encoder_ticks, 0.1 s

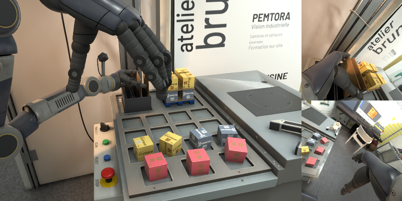R joints -83 78 47 113 -79 -100 -20, 398 -24 1040, 0 0 -100, 100 0 0, 96, tips 15 -12 123, 21 106 124, 4 106 125, -13 107 122, -28 104 102. L joints 70 -10 -12 103 14 -15 65, 375 562 819, 93 26 -26, 27 -96 0, 96, tips 15 22 118, 21 -118 119, 4 -112 122, -13 -113 119, -28 -110 98. Torso joints 495. Base. Camera 458 -308 1157, -5 89 -44, 100 4 -2
1105,2938,2581,3337,1144,910,1817,96,15,-12,123,21,106,124,4,106,125,-13,107,122,-28,104,102,2841,1931,1910,3221,2202,1873,2784,96,15,22,118,21,-118,119,4,-112,122,-13,-113,119,-28,-110,98,495,0,0,2048

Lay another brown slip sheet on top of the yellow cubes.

1106,2939,2582,3336,1145,910,1818,96,15,-12,123,21,106,124,4,106,125,-13,107,122,-28,104,102,2825,1932,1926,3217,2226,1874,2762,96,16,19,118,20,-113,120,4,-117,118,-13,-113,118,-28,-110,98,495,0,0,2048
